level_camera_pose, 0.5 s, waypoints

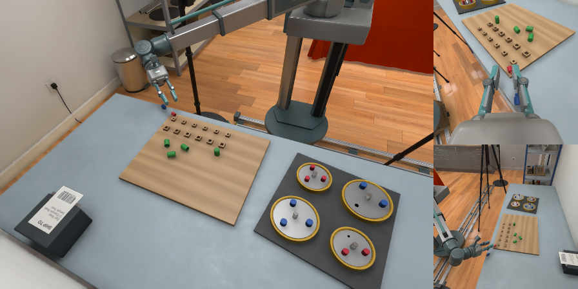R -215 571 740, 45 42 -79, -87 0 -49, 25. Base. Camera 633, -5 75 66, 100 7 0
R446643435545542421413500451025 B500500500

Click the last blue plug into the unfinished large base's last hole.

R434649443546542422414501449025
